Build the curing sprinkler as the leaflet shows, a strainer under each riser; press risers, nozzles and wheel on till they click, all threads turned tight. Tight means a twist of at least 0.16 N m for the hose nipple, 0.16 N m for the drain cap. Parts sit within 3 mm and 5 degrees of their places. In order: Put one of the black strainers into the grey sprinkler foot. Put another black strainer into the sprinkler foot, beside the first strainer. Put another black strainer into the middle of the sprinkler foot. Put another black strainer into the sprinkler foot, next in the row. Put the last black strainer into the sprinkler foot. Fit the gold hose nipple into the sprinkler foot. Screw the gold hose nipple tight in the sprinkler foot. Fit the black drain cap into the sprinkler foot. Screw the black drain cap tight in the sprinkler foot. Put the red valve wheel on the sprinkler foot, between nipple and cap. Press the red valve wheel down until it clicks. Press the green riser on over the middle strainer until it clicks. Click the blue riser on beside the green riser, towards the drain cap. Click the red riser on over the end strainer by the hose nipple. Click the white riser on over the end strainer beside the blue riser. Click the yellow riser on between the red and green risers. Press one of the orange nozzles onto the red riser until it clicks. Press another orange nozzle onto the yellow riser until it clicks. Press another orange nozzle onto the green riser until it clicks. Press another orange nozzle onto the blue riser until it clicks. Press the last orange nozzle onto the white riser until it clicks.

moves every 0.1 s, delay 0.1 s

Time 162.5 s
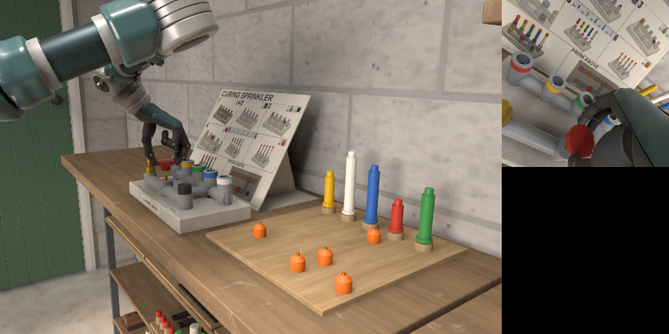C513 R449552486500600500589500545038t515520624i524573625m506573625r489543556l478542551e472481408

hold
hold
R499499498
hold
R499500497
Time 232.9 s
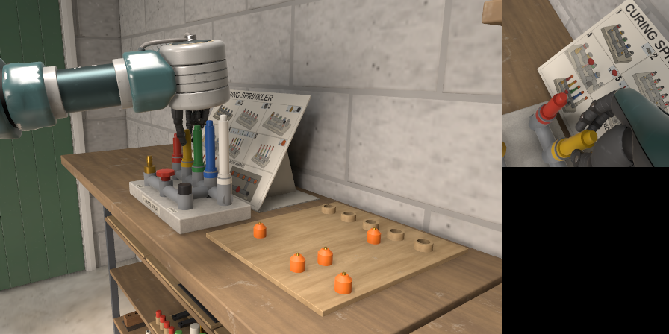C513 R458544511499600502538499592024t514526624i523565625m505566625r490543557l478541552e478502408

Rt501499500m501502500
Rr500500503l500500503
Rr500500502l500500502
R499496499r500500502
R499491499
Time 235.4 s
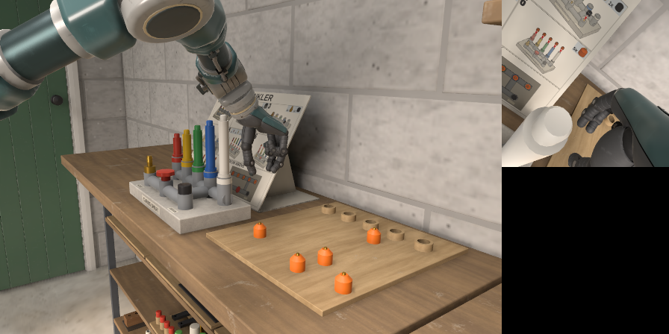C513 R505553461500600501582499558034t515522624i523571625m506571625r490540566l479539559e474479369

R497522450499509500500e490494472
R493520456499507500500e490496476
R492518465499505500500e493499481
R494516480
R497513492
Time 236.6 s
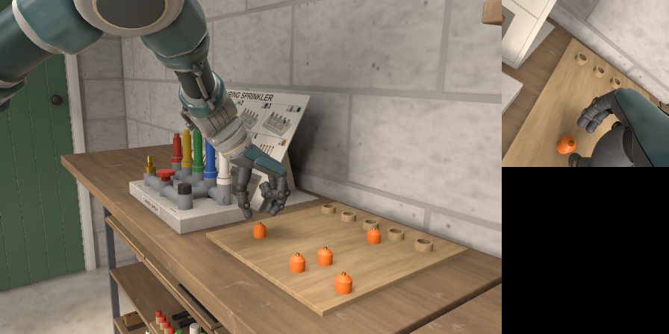C513 R503566439500600500588500547034t515522624i523571625m506571625r490540566l479539559e469478354

hold
hold
hold
R498502500
R498507500500501500500
R498514501
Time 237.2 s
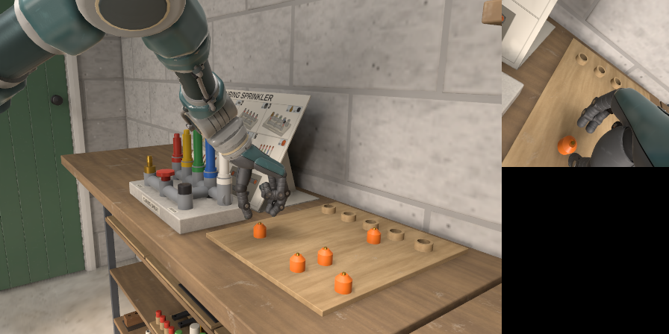C513 R503567439500600500588500547034t515522624i523571625m506571625r490540566l479539559e470478354

R498518501
R498517501
R498511500
R499505500
hold
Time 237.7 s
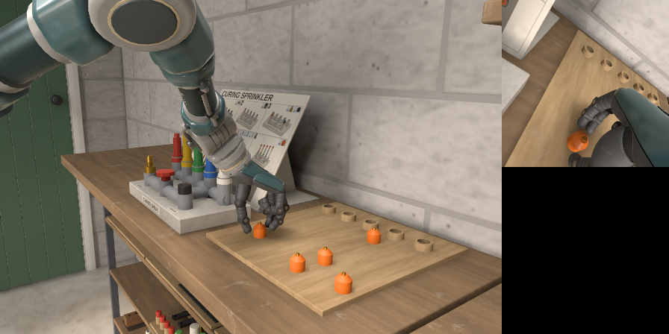C513 R503574439500600500589500546034t515522624i523571625m506571625r490540566l479539559e472481357

R499500500
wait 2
Rt500505500i500495500m500495500
Rt500510500i500490500m500490500
Rt500503500i500499500m500499500
Rt500507499i500497499m500497499r500501498l500500498
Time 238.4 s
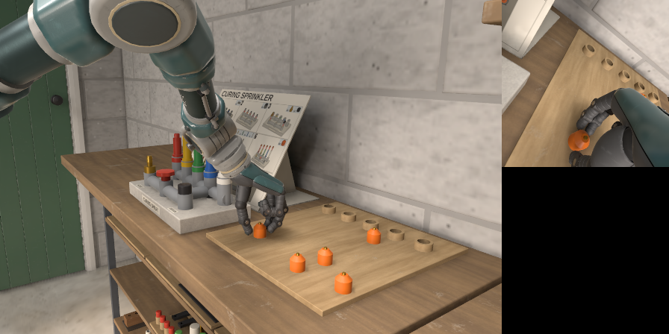C513 R503574439500600500589500546025t515526624i523566626m506566625r490540566l479539559e472482357

Rt500501500m500499500r500501500l500499500
Rt500504499i500495499m500495499r500500499l500500499
Rt501508498i499494499m500494499r500500497l500501498
Rt501510497l501501497
R499497500t501510497i499495499r500500497
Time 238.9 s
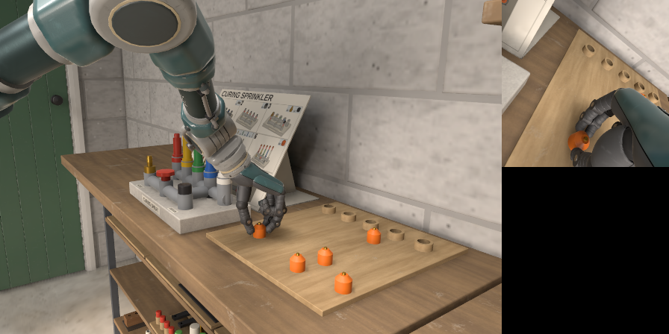C513 R503574439500600500589500546019t515529624i524563625m506563625r490540564l478539558e472482357

R498491500r500500497l501501498
R498481500i500494499m499495498l500500498
R499469500r500500497l500500498e492488493
R499457501e488484490
R499448502500499500500m500495498r500501497l500501498e486482490
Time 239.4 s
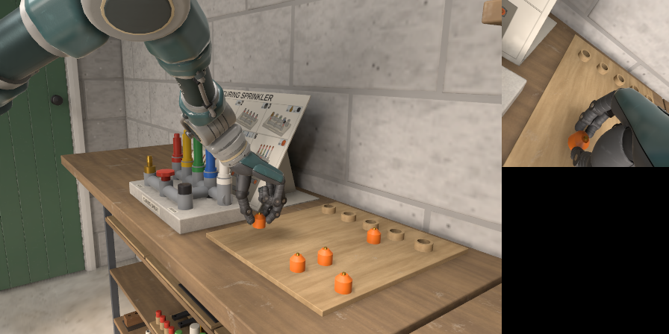C513 R503568439500600500589500546018t515530623i524563626m506563625r490540560l479540554e470478355

R498444507500498500500e486481492
R498444513500497500500e491487498
R497448521500496500500t501509498r500501499l500501499e503505501
R496451528500495500500e515521507
R494456535500495500500e518518519
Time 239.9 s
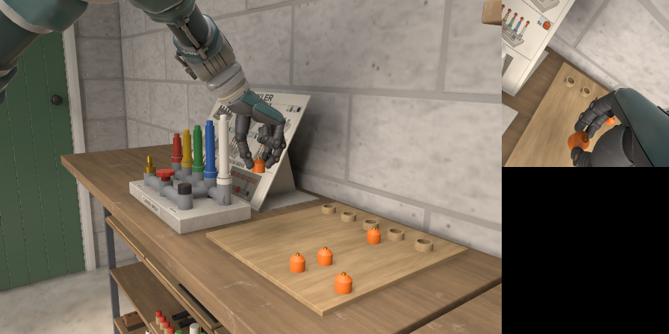C513 R502541444501600500587499549018t515530623i524563626m506563625r490542557l478541552e465472351

R491462541500494500500e515506531
R486468546500494500500r499501499e513499539
R483473549500494500500
R481479551500493500500
R479484551500493500500
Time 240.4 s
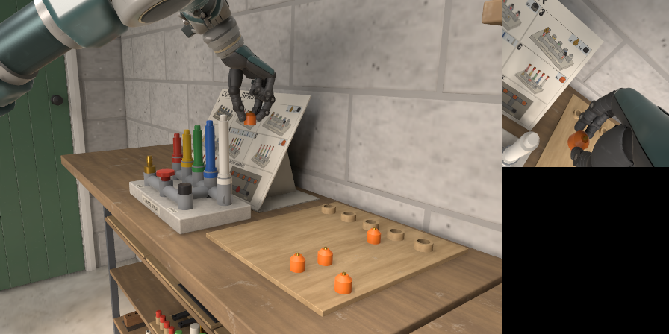C513 R497522464500600500582500558018t515530624i524563626m506563625r490543556l478542551e472475366

R475488551501493500500
R472491550501493499500
R469494548501493499500
R467497547500493500500
R465501545500494500500
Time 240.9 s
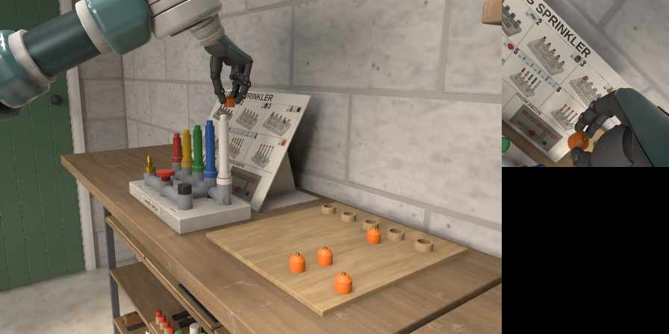C513 R485516490501600500574500568018t515530624i524563626m506563625r490543556l478542551e474477390

R463504543501494500500
R461506541501494500500
R459508538501494500500
R458513535501494500500
R457518532502495500500
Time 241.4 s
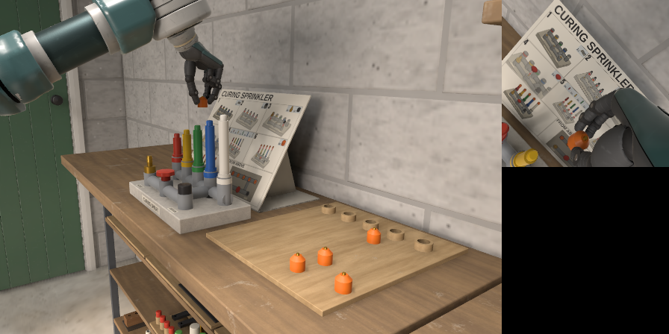C513 R466519512500600499566501575018t515530624i524563626m506563625r490543556l478542551e467475412

R462524526502496500500i498494498
R469528518501497500500
R480527510501498500500
R489520504
R496512499501499501500
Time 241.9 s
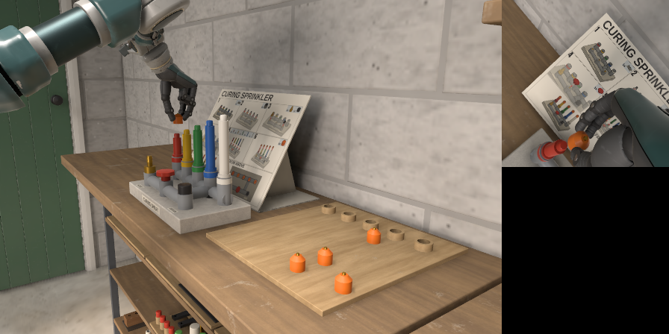C513 R449532524501600499562500579018t515529624i523562625m506563625r490543556l478542551e458472425

R499504498
hold
hold
hold
hold
hold
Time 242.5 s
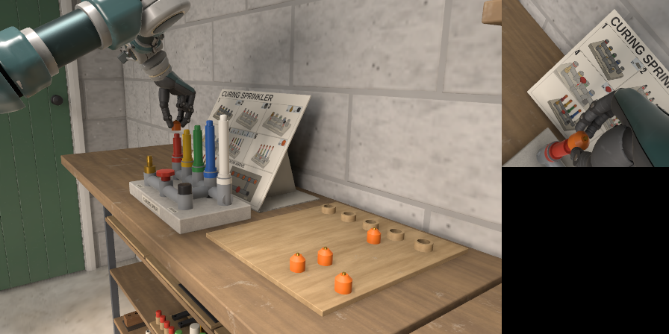C513 R449535524500600500561500579018t515529624i523562625m506563625r490543556l478542551e459473425

R500499497
hold
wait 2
R499500498503500499500
R499502497505500498500
R500504497504500499500
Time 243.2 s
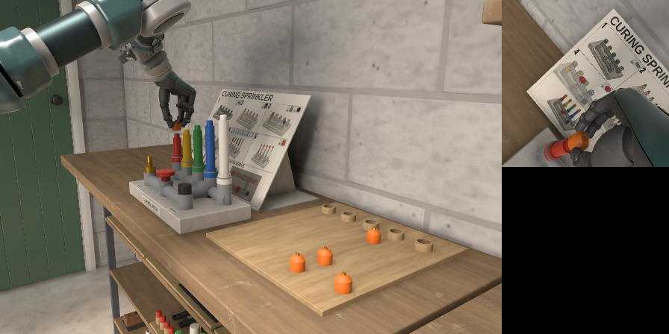C513 R449535524500600500561500579018t515529624i523562625m506563625r490543556l478542551e459473424

R500505498502500500500
R499505499
R499504499
hold
hold
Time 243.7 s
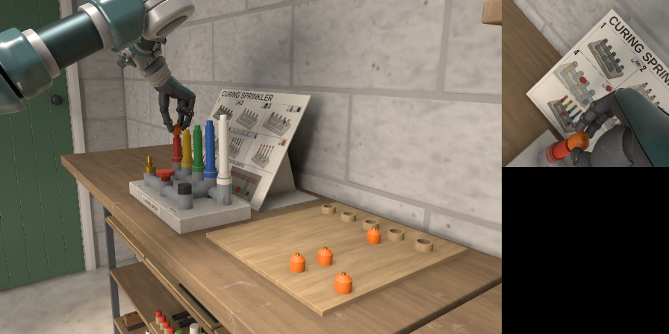C513 R449538524501600505561495579018t515529624i523562625m506563625r490543556l478542551e461474423

hold
Rt501517495i499490497m500493497r500500501
Rt502525491i498486495m500489495
R500501498t502526491m500488495
R500503498i497485495m500487495r500501499
